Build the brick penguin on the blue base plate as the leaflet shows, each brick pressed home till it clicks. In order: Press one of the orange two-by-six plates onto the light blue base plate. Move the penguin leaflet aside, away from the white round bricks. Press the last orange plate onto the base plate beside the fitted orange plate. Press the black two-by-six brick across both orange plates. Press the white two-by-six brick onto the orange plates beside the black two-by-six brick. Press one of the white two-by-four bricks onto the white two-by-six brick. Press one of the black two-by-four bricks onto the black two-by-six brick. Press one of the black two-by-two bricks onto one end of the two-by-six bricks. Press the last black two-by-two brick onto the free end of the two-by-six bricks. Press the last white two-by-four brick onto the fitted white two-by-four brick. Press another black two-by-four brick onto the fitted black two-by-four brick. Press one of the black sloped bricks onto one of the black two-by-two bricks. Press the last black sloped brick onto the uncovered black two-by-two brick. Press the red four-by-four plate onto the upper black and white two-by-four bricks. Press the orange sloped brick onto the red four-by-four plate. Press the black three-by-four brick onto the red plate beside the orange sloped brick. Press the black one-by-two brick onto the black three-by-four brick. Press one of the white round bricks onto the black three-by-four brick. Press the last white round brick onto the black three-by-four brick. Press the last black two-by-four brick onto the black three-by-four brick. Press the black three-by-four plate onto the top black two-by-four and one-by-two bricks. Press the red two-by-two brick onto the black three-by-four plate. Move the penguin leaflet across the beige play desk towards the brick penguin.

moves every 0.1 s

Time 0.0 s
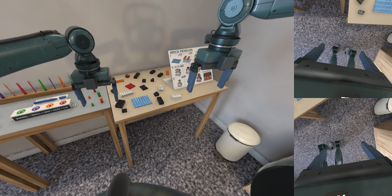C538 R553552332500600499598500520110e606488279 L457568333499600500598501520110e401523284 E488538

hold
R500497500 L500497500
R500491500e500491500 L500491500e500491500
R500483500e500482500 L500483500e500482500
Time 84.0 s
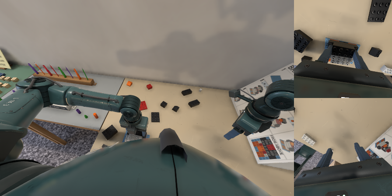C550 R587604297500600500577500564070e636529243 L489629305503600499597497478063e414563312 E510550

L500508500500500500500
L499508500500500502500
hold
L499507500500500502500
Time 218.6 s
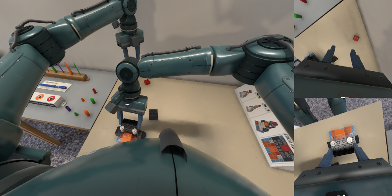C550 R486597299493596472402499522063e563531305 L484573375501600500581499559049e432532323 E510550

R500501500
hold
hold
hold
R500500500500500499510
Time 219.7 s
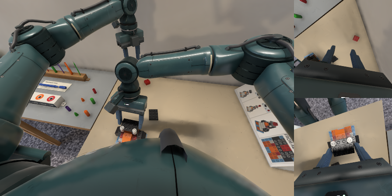C550 R486597299494596472402500522071e563530305 L484573375501600500581499559049e432532323 E510550

R501477502
R510476511502499500500
R521483522504498500494
R532491534507496499500e524489496
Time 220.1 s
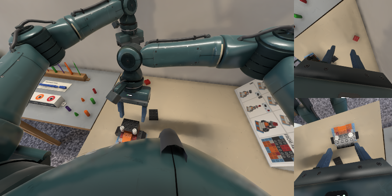C550 R490588304494596474402499521066e567526304 L484573375501600500581499559049e432532323 E510550

R538499542509494498500e525490495
R538515542511492498500
R534530537512492498500
R524544528511492498500
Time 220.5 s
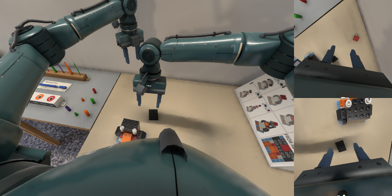C550 R506593321498599489401499510065e577526303 L484573375501600500581499559049e432532323 E510550

R515551520510493499500e504520501
R508548511507495499500e501520501
R505537505504498500500e499516501
R502521501
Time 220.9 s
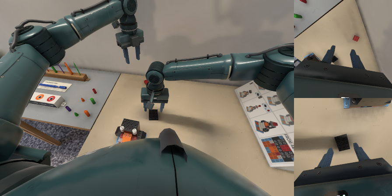C550 R510613326500600499400500503065e578534303 L484573375501600500581499559049e432532323 E510550

R500507500501500500500
R500500500
hold
hold
hold
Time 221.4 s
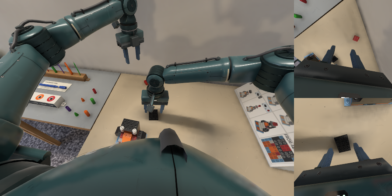C550 R510614326500600500400500503065e578535303 L484573375501600500581499559049e432532323 E510550

R500506500500498500500
R500513501500496500500
R500517501
R500517500
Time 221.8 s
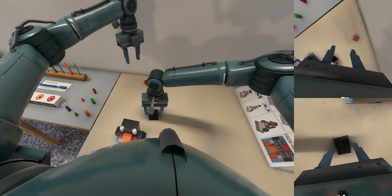C550 R510620327500600500400500499065e577538303 L484573375501600500581499559049e432532323 E510550

R500513500
R500508500
hold
hold
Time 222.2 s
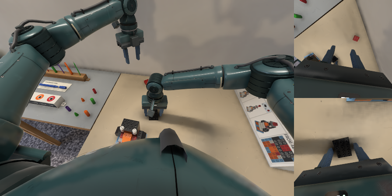C550 R510623327500600500400500499065e577540303 L484573375501600500581499559049e432532323 E510550

R500500500500500500460
R500500500500500500460
R500500500500500500460
R500500500500500500460
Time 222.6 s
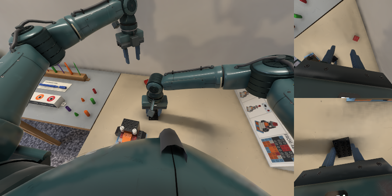C550 R510623327500600500400500499047e577540303 L484573375501600500581499559049e432532323 E510550

R500499500500500500490
R500499500500500500490
R500499500500500500490
R500496500
